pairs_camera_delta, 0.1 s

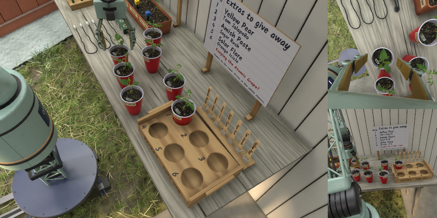R -215 -300 1144, -1 59 80, 100 -3 3, 116. Base. Camera 1672, 1 -59 -80

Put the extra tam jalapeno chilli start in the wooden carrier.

position x=+0 y=+4 z=+5 rotation rx=+0.0 ry=+0.0 rz=+0.0 | base forward=+0 left=+0 turn_left=+0.0
